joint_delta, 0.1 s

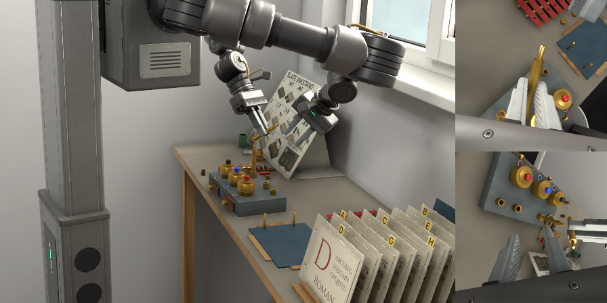R joints 73 32 -91 99 -55 13 -56, 458 -68 216, -22 60 -77, -43 64 63, 30. L joints 80 34 -114 119 -26 -25 -86, 445 61 196, 22 -58 -79, -89 -45 9, 11. Torso joints 894. Base. Camera -502 -1456 701, 46 84 -30, 88 -47 3

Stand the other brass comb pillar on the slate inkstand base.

R475517528521511512586500 L433480507492580459378496 B500500500
